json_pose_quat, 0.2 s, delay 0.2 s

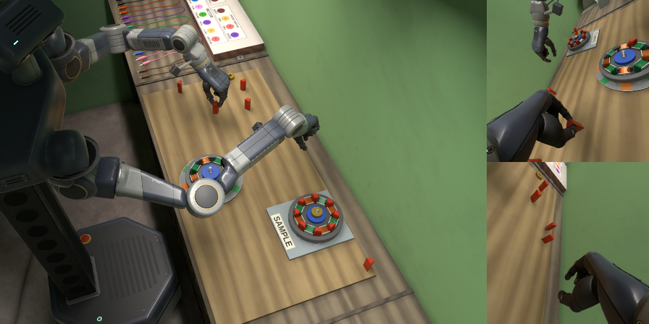R 723 -139 924, 29 -17 -94, 50 87 -1, 12, tips 15 28 124, 15 67 125, 6 43 74, -10 40 66, -22 39 59. L 520 122 919, 0 1 -100, -66 75 1, 3, tips 15 -33 124, 16 -57 125, 7 -45 63, -10 -43 56, -22 -42 51. Base. Camera 221 -947 2011, 21 58 -79, 94 -34 0
{"right": {"position": [0.723, -0.139, 0.924], "rotation": [0.163, 0.254, 0.952, -0.047], "gripper": 0.012, "thumb": [0.015, 0.028, 0.124], "index": [0.015, 0.067, 0.125], "middle": [0.006, 0.043, 0.074], "ring": [-0.010, 0.040, 0.066], "little": [-0.022, 0.039, 0.059]}, "left": {"position": [0.520, 0.122, 0.919], "rotation": [0.000, 0.355, -0.935, -0.003], "gripper": 0.003, "thumb": [0.015, -0.033, 0.124], "index": [0.016, -0.057, 0.125], "middle": [0.007, -0.045, 0.063], "ring": [-0.010, -0.043, 0.056], "little": [-0.022, -0.042, 0.051]}, "base": [0.000, 0.000, 0.000]}

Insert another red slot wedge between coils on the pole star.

{"right": {"position": [0.724, -0.140, 0.923], "rotation": [0.166, 0.254, 0.952, -0.047], "index": [0.015, 0.066, 0.125], "little": [-0.021, 0.039, 0.059]}, "left": {"position": [0.485, 0.037, 0.923], "rotation": [0.001, 0.049, -0.999, -0.001], "gripper": 0.000, "thumb": [0.016, -0.046, 0.119], "index": [0.018, -0.045, 0.121]}}
